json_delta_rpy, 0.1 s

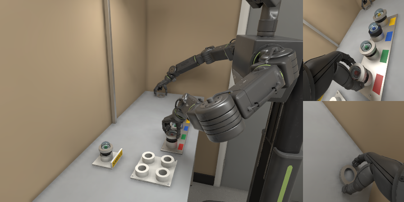R 507 -584 21, 0 0 -100, 99 13 0, 67, tips 12 0 104, 20 79 105, 5 79 105, -8 33 55, -18 33 50. L 394 76 71, -1 1 -100, -73 69 1, 52, tips 14 -6 105, 20 -70 106, 5 -70 106, -9 -34 56, -18 -33 50. Base. Camera 376 892 547, 13 -92 -37, -99 -14 1

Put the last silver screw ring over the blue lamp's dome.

{"right": {"position": {"x": -0.1, "y": -0.2, "z": -1.1}}, "left": {"position": {"x": 0.4, "y": -1.8, "z": 0.8}, "rotation": {"roll": -0.3, "pitch": 0.1, "yaw": -9.5}, "grip": 0.47, "thumb": {"thumb_x": 0.2, "thumb_y": -6.8, "thumb_z": 0.0}, "index": {"index_x": 0.1, "index_y": 2.8, "index_z": 0.1}, "middle": {"middle_x": -0.1, "middle_y": 1.9, "middle_z": -0.7}, "ring": {"ring_x": -0.4, "ring_y": -0.3, "ring_z": -1.6}, "little": {"little_x": -0.2, "little_y": 0.0, "little_z": -1.0}}}
